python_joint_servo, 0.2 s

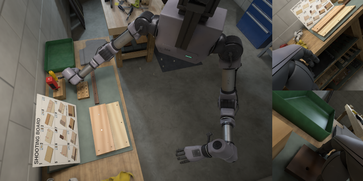R joints 12 42 42 12 -84 122, 247 -741 29, 0 0 -100, -82 -57 0, 87, tips 16 -5 124, 25 95 127, 5 99 125, -15 99 121, -39 97 106. L joints 15 27 85 -121 84 117, 488 249 161, 0 0 -100, -47 88 0, 88, tips 15 5 124, 25 -98 126, 5 -98 125, -15 -99 122, -38 -94 107. Torso joints 779. Base. Camera 725 5 1109, -46 -18 -87, -40 92 2
right.servo_j([0.202, 0.730, 0.739, 0.206, -1.458, 2.123])
right.gripper.move(0.087)
right.move_thumb(0.016, -0.005, 0.124)
right.move_index(0.025, 0.095, 0.127)
right.move_middle(0.005, 0.099, 0.125)
right.move_ring(-0.015, 0.099, 0.121)
right.move_little(-0.039, 0.097, 0.106)
left.servo_j([0.262, 0.463, 1.485, -2.108, 1.463, 2.043])
left.gripper.move(0.088)
left.move_thumb(0.015, 0.005, 0.124)
left.move_index(0.025, -0.098, 0.126)
left.move_middle(0.005, -0.098, 0.125)
left.move_ring(-0.015, -0.099, 0.122)
left.move_little(-0.038, -0.094, 0.107)
torso.move(0.779)
base.move(0.000, 0.000, 0.000)

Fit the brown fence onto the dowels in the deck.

right.servo_j([0.202, 0.730, 0.740, 0.206, -1.459, 2.123])
right.gripper.move(0.085)
right.move_thumb(0.015, 0.001, 0.125)
right.move_index(0.025, 0.101, 0.125)
right.move_middle(0.005, 0.096, 0.125)
right.move_ring(-0.015, 0.095, 0.121)
right.move_little(-0.038, 0.095, 0.107)
left.move_thumb(0.015, 0.004, 0.125)
left.move_middle(0.005, -0.098, 0.126)
left.move_little(-0.039, -0.096, 0.106)
